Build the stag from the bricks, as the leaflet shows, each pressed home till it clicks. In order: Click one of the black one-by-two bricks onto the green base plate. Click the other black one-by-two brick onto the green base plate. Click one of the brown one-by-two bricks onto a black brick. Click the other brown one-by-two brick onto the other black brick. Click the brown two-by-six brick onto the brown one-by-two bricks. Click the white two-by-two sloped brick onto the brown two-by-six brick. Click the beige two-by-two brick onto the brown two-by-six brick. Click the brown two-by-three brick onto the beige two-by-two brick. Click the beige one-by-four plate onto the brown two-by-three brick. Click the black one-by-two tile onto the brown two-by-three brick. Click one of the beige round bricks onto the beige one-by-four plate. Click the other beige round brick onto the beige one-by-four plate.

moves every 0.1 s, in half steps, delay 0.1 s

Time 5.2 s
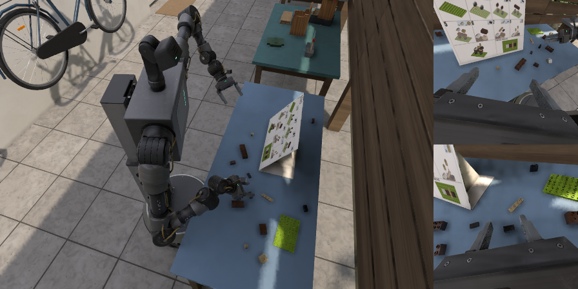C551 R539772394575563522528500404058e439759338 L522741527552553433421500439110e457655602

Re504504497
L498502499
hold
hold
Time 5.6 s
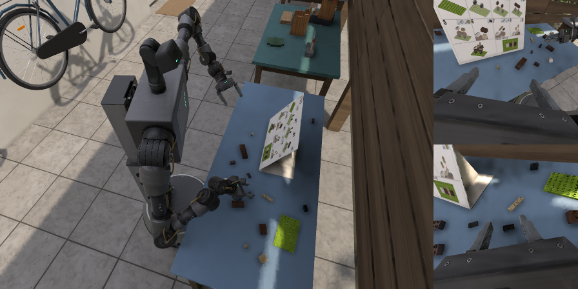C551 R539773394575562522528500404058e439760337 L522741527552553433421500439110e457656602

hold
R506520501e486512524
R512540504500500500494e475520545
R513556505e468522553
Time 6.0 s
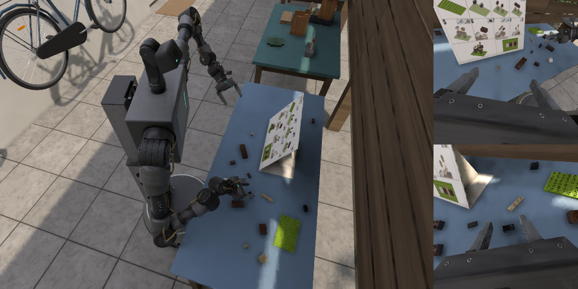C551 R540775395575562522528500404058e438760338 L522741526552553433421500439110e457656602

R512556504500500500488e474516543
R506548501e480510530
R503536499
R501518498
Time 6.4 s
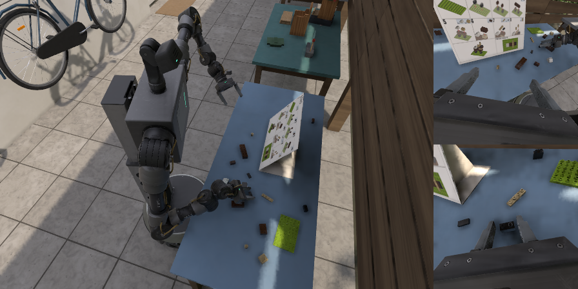C551 R541785395575563522528500404046e434764347 L522741527552553433421500439110e457656602

R500508500
hold
R500500500500500500476
hold
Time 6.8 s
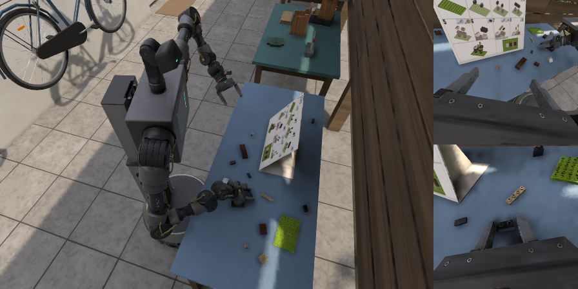C551 R542786395575563522528500404046e432764348 L522741527552553433421500439110e457656602

hold
hold
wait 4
R501500503
hold
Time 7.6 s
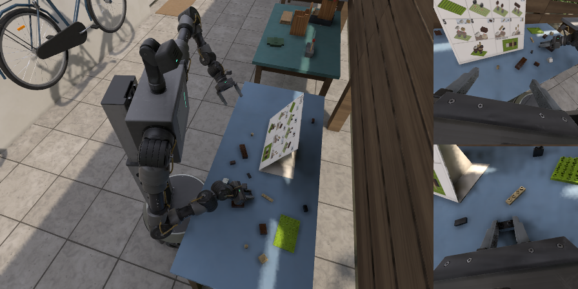C551 R542786395575563522528500404031e433764348 L522741526552553433421500439110e457656602

hold
hold
R504474493500498500500
R513450484500492500500
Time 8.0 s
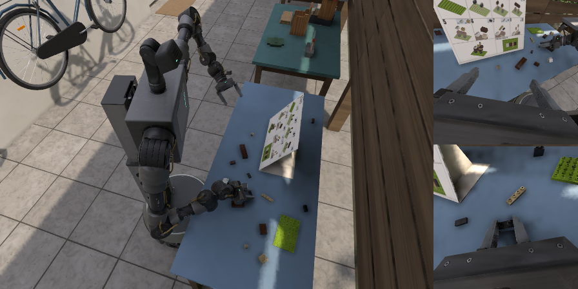C551 R542785395575563522528500404031e433764347 L522741527552553433421500439110e457656602

R532448460500480500500
R549468435500468500500
R558488417501460503500
R558496413501458503500
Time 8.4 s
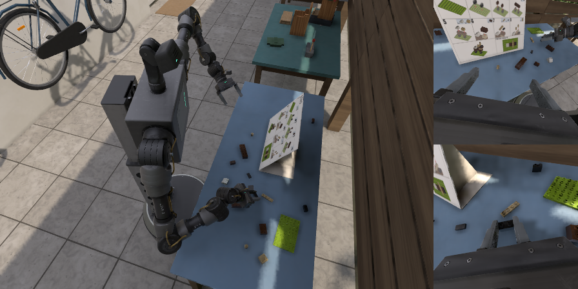C551 R548778387572562532541499409031e446756330 L522741527552553433421500439110e457656602

R558496413501456503500
R558496413499456502500
R559498411499458502500
R558500413500460500500
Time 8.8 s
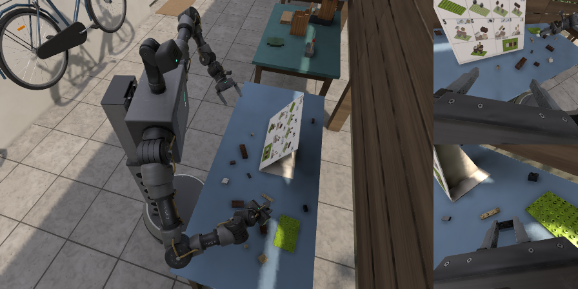C551 R560777371559563551566500425031e460741314 L522741527552553433421500439110e457656602

R558498413500460500500
R556496416500458500500
R548498428499464502500
R542500440501470503500e611418516
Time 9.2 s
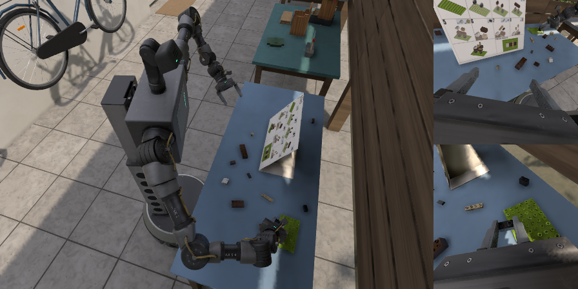C551 R572777353541562567585500447031e483725311 L522741526552553433421500439110e457656602

R534504450499476502500e612416526
R527510455500482500500e603422539
R520522470500488500500e589442550
R514528478497492501500e571460550
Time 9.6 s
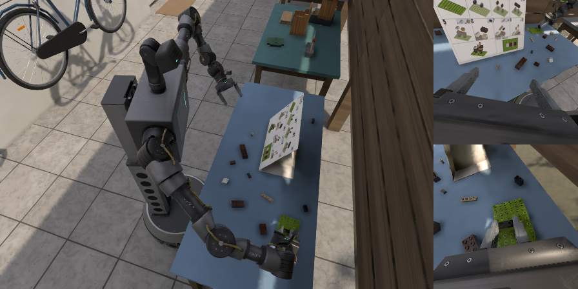C551 R577778346532562572591501459031e498713316 L522741526552553433421500439110e457656602

R509522482e544478536
R504516488e517494515
R500512496e500502500
R497510501500498500500e496502495
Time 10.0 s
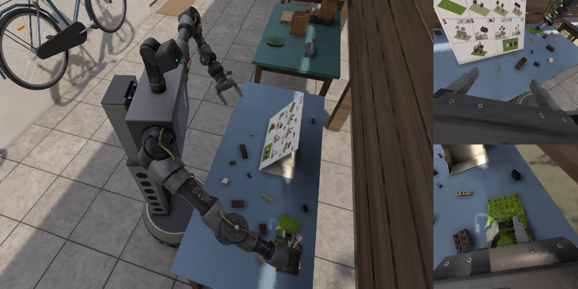C551 R578782343530563572592500461031e508708323 L522742527552553433421500439110e457656602

Re497500496
hold
hold
hold
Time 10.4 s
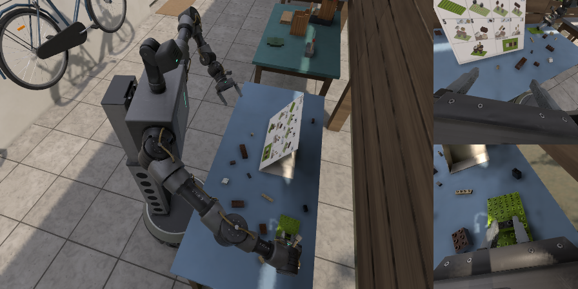C551 R578783343530563572592500462031e507708322 L522741526552553433421500439110e457656602

hold
R499500497
R499502497
Re490500493
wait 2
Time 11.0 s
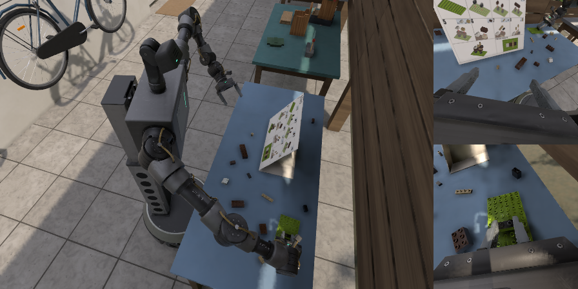C551 R578783343530563572592500462031e507708322 L522741527552553433421500439110e457656602

hold
hold
R498502499
R498504499
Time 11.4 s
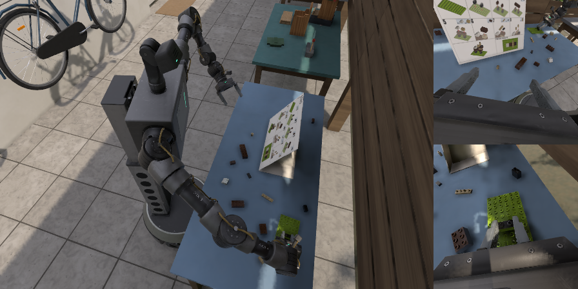C551 R578783343530563572592500462031e507708321 L522741526552553433421500439110e457656602

R498506499e492500494
R500508500
hold
hold
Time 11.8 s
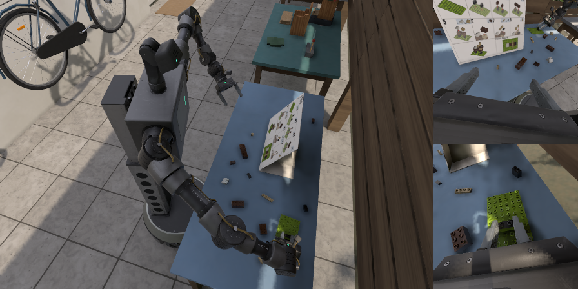C551 R578784342530562572592500462031e506708320 L522741527552553433421500439110e457656602

hold
R500508500
R500512500
R500514500e495504497
R500514500e492502494
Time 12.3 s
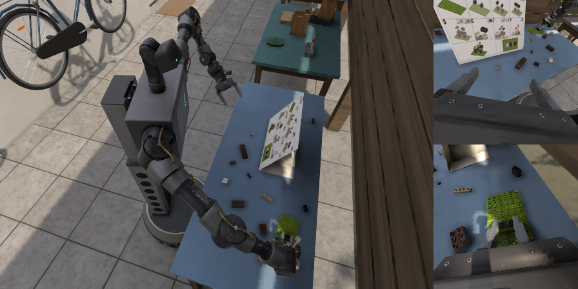C551 R578785342530562572592500462031e506708321 L522741527552553433421500439110e457656602

Re494502495
hold
hold
R498508499497500501500
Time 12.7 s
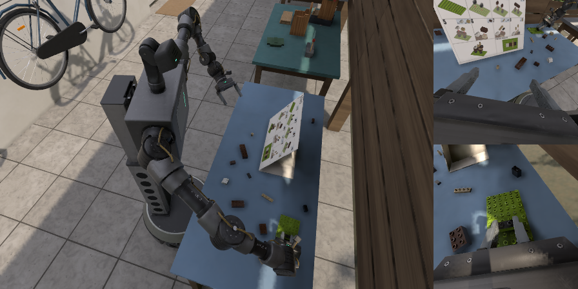C551 R578785342530562573592500462031e505708319 L522741527552553433421500439110e457656602

R498504499497500501515
R498502499
hold
hold
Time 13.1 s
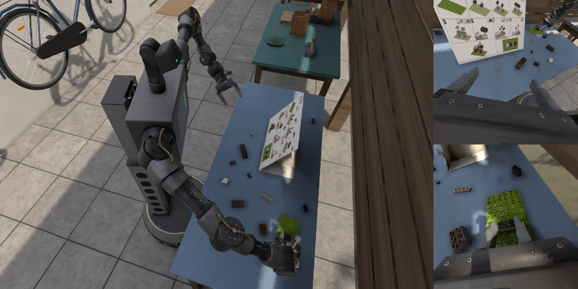C551 R578785342530563572592500462046e504708318 L522741526552553433421500439110e457656602

hold
hold
R504476505500504500500
R508454511500510500500e465482453
R518452522500520500503e449490447
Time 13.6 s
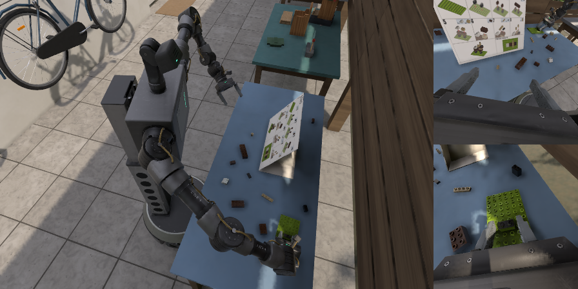C551 R578784343530563572592500461046e504708317 L522741527552553433421500439110e457656602

R526468533500530500500e446512461
R535480541501538498500
R539486542501542498500
R537490541503542499500
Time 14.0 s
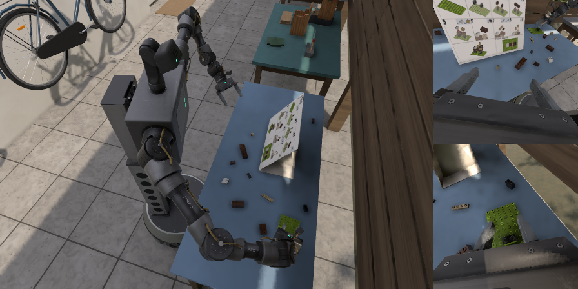C551 R583777348542563565584500446049e494708309 L522741526552553433421500439110e457656602

R535492542503542499503
R535494542501540498500
R534496544501540498500
R535496542501540498500
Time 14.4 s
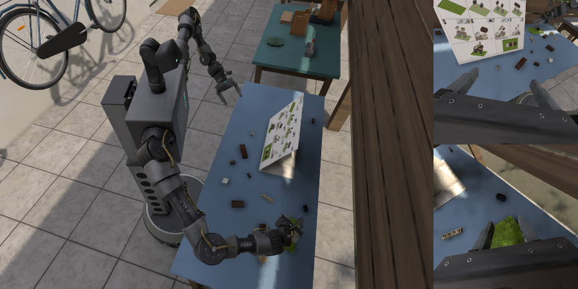C551 R590775356559562552566500425052e490714309 L522741526552553433421500439110e457656602

R535496542501542498503
R534496540501542498500
R533496541501542498500
R531498540499540497500
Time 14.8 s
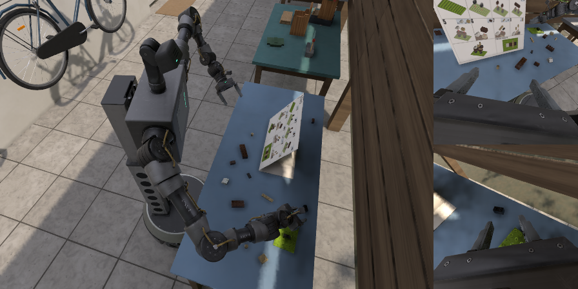C551 R597774365572562532540501408055e492722316 L522741526552553433421500439110e457656602

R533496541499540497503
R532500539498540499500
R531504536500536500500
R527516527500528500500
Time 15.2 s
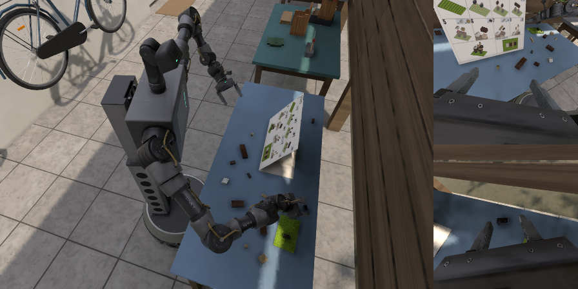C551 R602774372578561514518500402058e496726323 L522741526552553433421500439110e457656602

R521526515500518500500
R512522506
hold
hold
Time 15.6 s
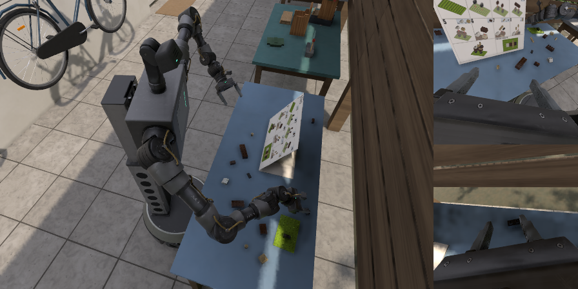C551 R607778376579561503504500400058e500730332 L522741527552553433421500439110e457656602

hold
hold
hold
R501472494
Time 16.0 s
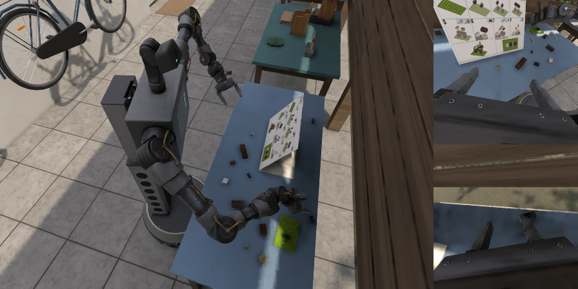C551 R607778376579561503504500400058e500730332 L522741526552553433421500439110e457656602

R504450479501498498500
R511460447499494497500
R515500422499490497500
R520530425
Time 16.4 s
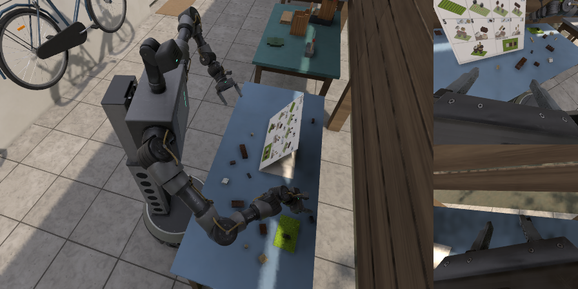C551 R608772372580560505506500400058e500727328 L522741527552553433421500439110e457656602

R520540452500494500500
R514530482
R505512496
hold
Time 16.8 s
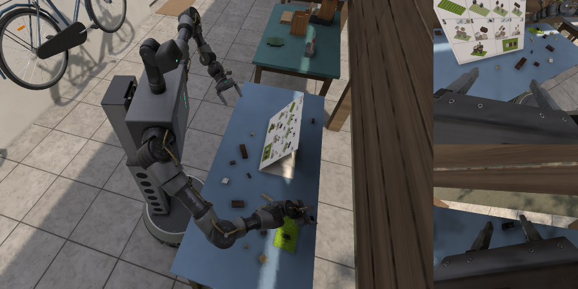C551 R611778361580560508510500401058e499726326 L522741526552553433421500439110e457656602

hold
hold
hold
R511520501500502500496
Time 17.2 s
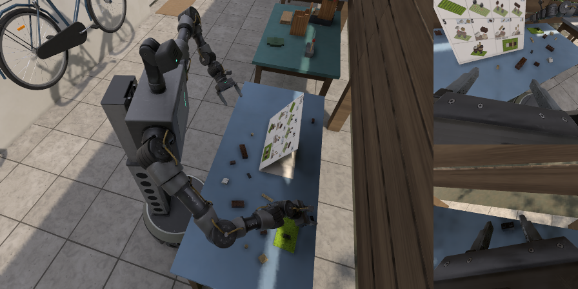C551 R611778361580560508510500401058e499726326 L522741526552553433421500439110e457656602

R519538503500504500488
R518546505
R509538500
R503524499
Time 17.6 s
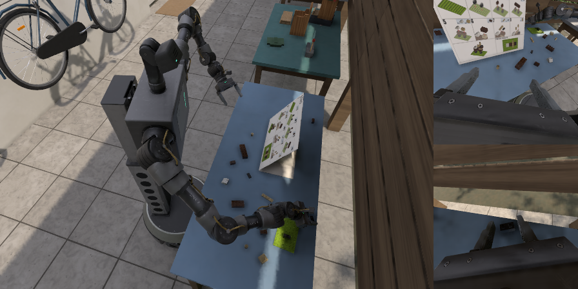C551 R614784362580560507508500400046e502728331 L522741527552553433421500439110e457656602

hold
hold
R497500501500500500476
hold
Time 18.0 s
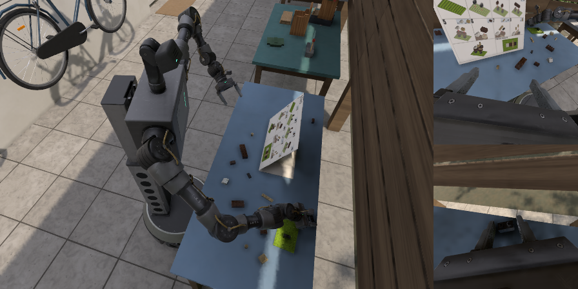C551 R614786362580560506508500400046e502729332 L522741526552553433421500439110e457656602

hold
hold
hold
hold
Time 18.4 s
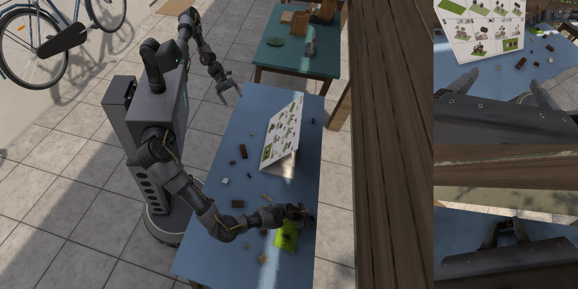C551 R614787362580560506508500400031e502729332 L522741526552553433421500439110e457656602

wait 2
R496474498500496500500
R492452498500490500500
R481450497500476500500
R470468498502464501500
R462484494502458501500
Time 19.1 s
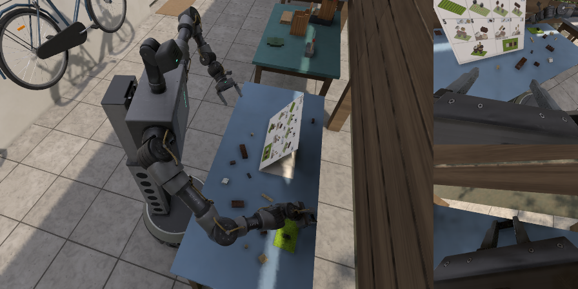C551 R612779362579560514518499402031e499724325 L522741527552553433421500439110e457656602

R461490493502456501500
R461496493500456500500
R461496493500456500500
R458498494500456500500
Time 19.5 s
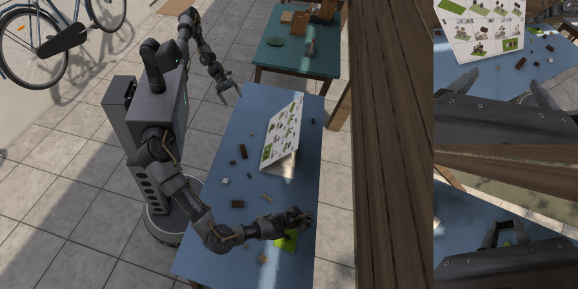C551 R605778361573560533542500409031e497721319 L522741526552553433421500439110e457656602

R458496494502456501500
R456500493500456500500
R458498494500456500500
R457500492500456500500
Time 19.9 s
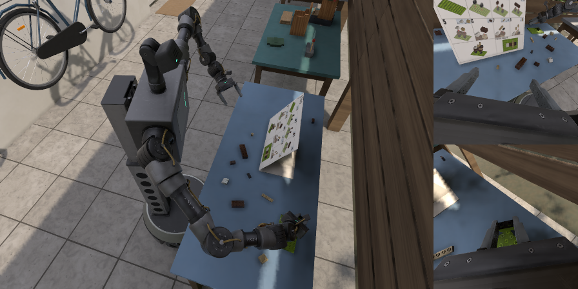C551 R597777360560560553566500425031e496716315 L522741526552553433421500439110e457656602

R459500493502458501500
R457504492500458500500
R459508493499460502500
R468516493499468502500
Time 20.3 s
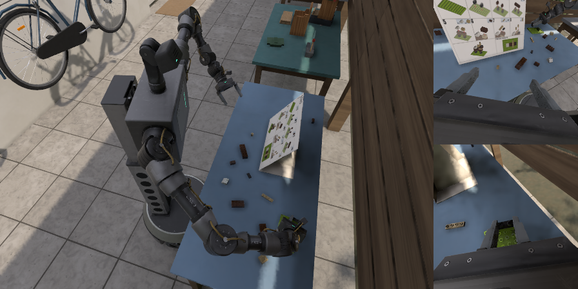C551 R588778358541560569586499449031e501709316 L522741526552553433421500439110e457656602

R479526496500478500500
R489526499500488500500
R496518500
R500510500
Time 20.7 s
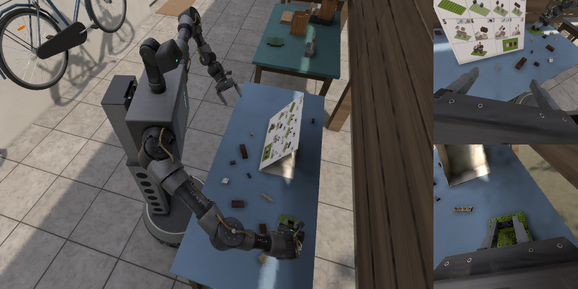C551 R584782357531560574592500461031e505709320 L522741526552553433421500439110e457656602

R500508500
R500504500
hold
hold
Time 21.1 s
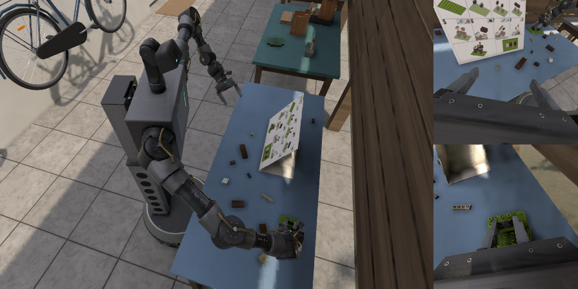C551 R584783357531560574592500461031e505709320 L522741526552553433421500439110e457656602

hold
R500502500
R501504503
R501504503
R499504502
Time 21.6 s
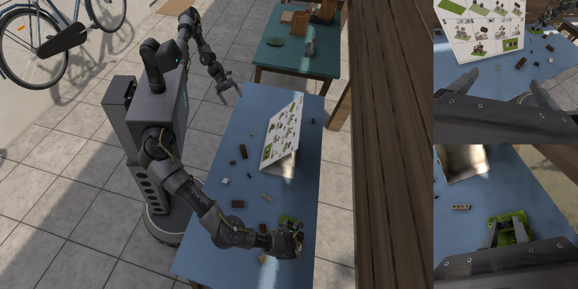C551 R584784357531560574592500461031e506710321 L522741526552553433421500439110e457656602

R500506500
R500508500
hold
hold
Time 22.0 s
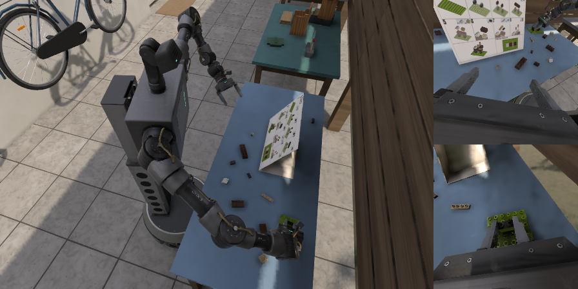C551 R584784358531560574592500461031e506710322 L522741527552553433421500439110e457656602

hold
R500508500
R500510500
R500514500
R500512500499500502500
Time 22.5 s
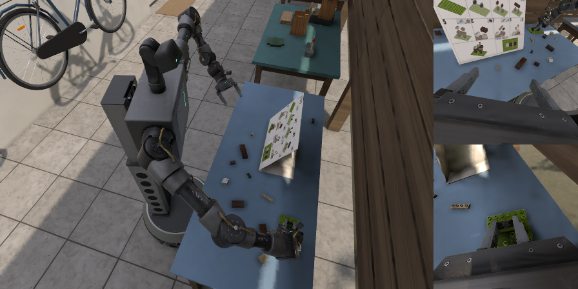C551 R584785358531559574592500461031e506710322 L522741527552553433421500439110e457656602

R500512500
hold
hold
R500506500
R498502499497500501515
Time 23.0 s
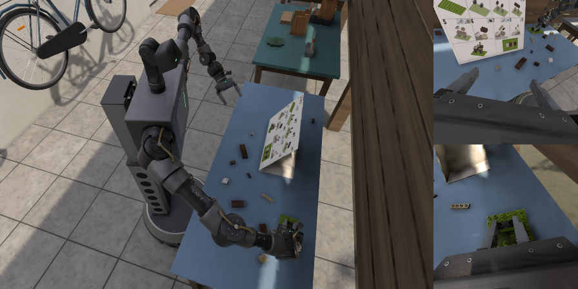C551 R584785358531559574592500461031e506710322 L522741527552553433421500439110e457656602

hold
hold
hold
hold
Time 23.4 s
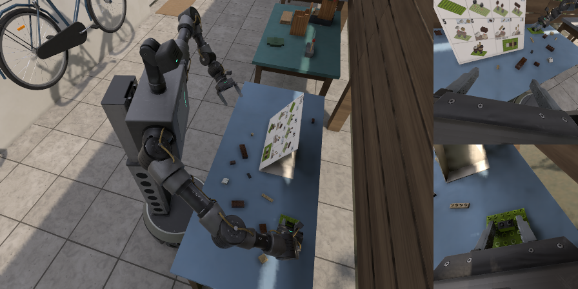C551 R584785357531560574592500461046e506710322 L522741526552553433421500439110e457656602

hold
hold
R497474505500498500500
R489450517500496500500
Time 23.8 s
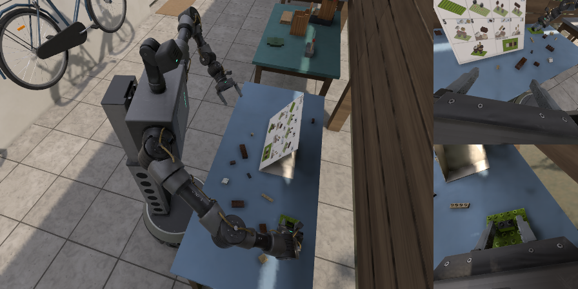C551 R584784358531560574592500462046e506710321 L522741526552553433421500439110e457656602

R467446544500490500500
R443464572499484502503
R429482592499480502500
R428490598500478500500
